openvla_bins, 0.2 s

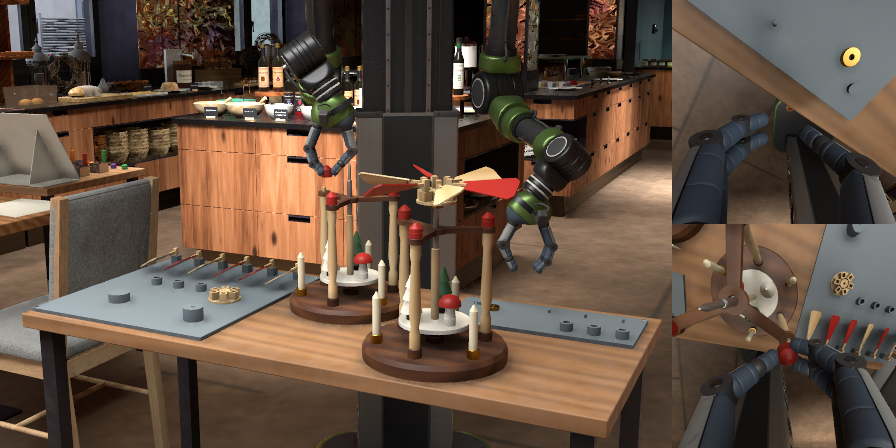R -15 -114 1852, -8 97 23, -98 -11 14, 10, tips 0 -13 144, 12 15 146, -12 15 146. L 392 83 1859, -2 98 20, -100 -1 -4, 34, tips 0 26 145, 12 -25 147, -12 -25 147. Base. Camera 539, -1 -98 -21

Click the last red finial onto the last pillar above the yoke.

126 132 129 127 128 129 0 128 128 128 128 128 128 128 128 128 128 128 128 128 128 128 68 128 128 128 128 128 128 128 128 128 128 128 128
